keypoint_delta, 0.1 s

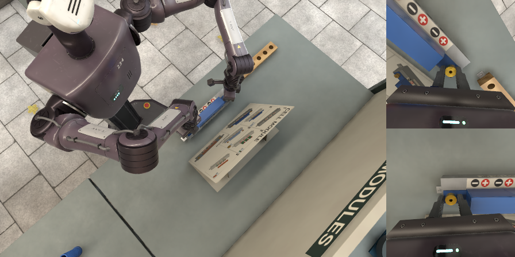R -21 1085 272, -1 100 0, 68 0 74, 32. L 158 1086 440, 0 100 0, 10 1 100, 23. Base. Camera 1976, 0 97 25, 100 0 0

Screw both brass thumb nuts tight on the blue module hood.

R500500500521500524479500477 L500500500499499478503499524 B500500500
